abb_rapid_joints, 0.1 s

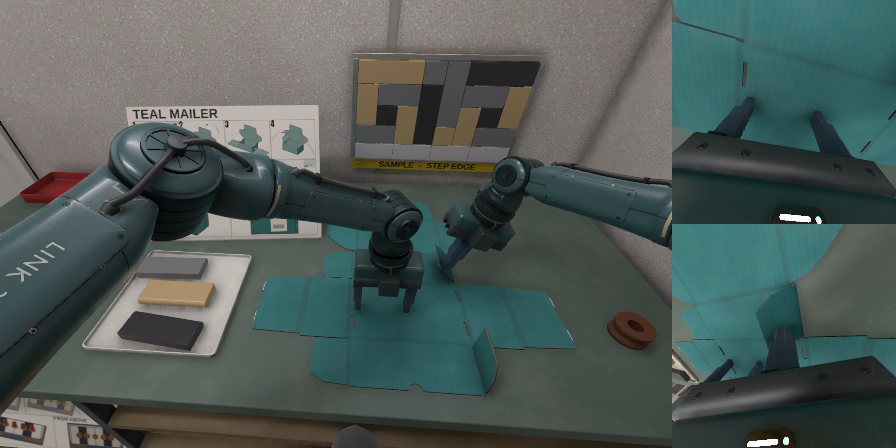R joints 84 35 -100 64 109 -67 24, 580 -200 915, 2 31 -95, -1 -95 -31, 0. L joints 94 -7 -123 63 110 -62 64, 490 -62 885, 1 0 -100, 0 -100 0, 79. Torso joints 441. Base. Camera 113 5 1380, 77 4 -63, 5 -100 0
T_ROB_R: MoveAbsJ [84.3,34.7,-100.5,63.6,108.7,-66.8,24.2], vmax, fine, tool0;
T_ROB_R: g_MoveTo 0.0;
T_ROB_L: MoveAbsJ [93.7,-7.4,-122.9,63.0,109.7,-62.4,64.2], vmax, fine, tool0;
T_ROB_L: g_MoveTo 79.4;
Set_torso [440.7];
Set_base [0.0,0.0,0.0];

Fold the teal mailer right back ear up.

T_ROB_R: MoveAbsJ [79.4,34.7,-97.0,60.9,112.5,-63.8,18.9], vmax, fine, tool0;
T_ROB_L: MoveAbsJ [93.0,-7.6,-123.2,62.5,109.6,-62.1,64.0], vmax, fine, tool0;
T_ROB_L: g_MoveTo 79.6;
Set_base [-0.1,-0.1,0.0];
